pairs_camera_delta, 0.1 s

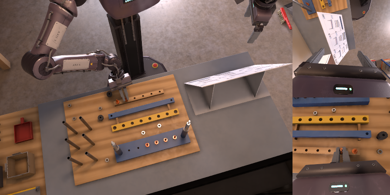R -108 1 1261, 24 81 54, -93 34 -10, 8. L 381 -261 900, 3 38 92, 6 -92 38, 110. Base. Camera 1216, -3 -39 -92

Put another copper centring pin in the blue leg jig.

R: position x=+1 y=-5 z=-19 grip=-8 | L: position x=+0 y=+0 z=+0 | base forward=+0 left=+0 turn_left=+0.0
